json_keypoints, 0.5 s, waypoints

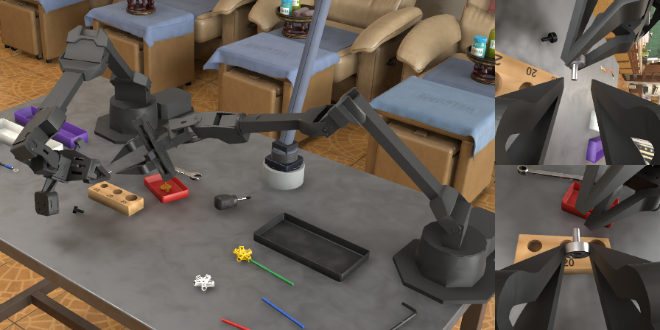R 384 -200 82, -80 10 -59, -5 97 24, 19. L 344 -193 98, 61 -63 -48, 15 -50 85, 24. Camera 1241 920 869, -68 -56 -47, -65 76 4
{"right": {"points": [480.2, -213.0, 151.9, 384.8, -219.3, 76.8, 382.8, -181.5, 86.2]}, "left": {"points": [271.0, -116.7, 155.6, 347.6, -203.4, 116.9, 341.0, -181.6, 79.8]}}

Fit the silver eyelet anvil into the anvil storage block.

{"right": {"points": [481.5, -215.1, 151.7, 386.0, -219.5, 77.1, 384.3, -185.0, 85.7]}, "left": {"points": [281.9, -125.2, 145.7, 356.2, -206.5, 97.1, 353.2, -196.5, 79.9]}}
